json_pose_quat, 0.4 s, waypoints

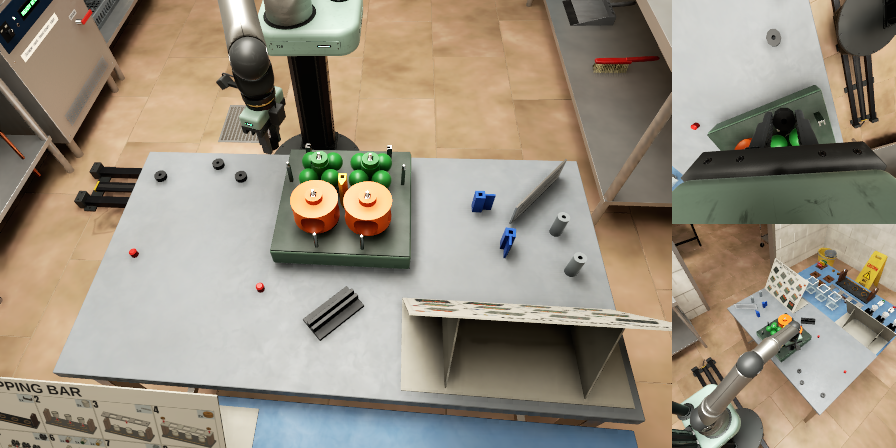R 638 57 164, 0 0 -100, -95 30 0, 31. Base. Camera 1370 330 912, -56 -11 -82, -10 99 -7
{"arm": {"position": [0.638, 0.057, 0.164], "rotation": [0.001, 0.590, -0.808, -0.001], "gripper": 0.031}, "base": [0.000, 0.000, 0.000]}

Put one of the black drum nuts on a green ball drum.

{"arm": {"position": [0.658, 0.154, 0.189], "rotation": [-0.003, 0.691, -0.723, -0.002], "gripper": 0.020}, "base": [0.000, 0.001, 0.000]}
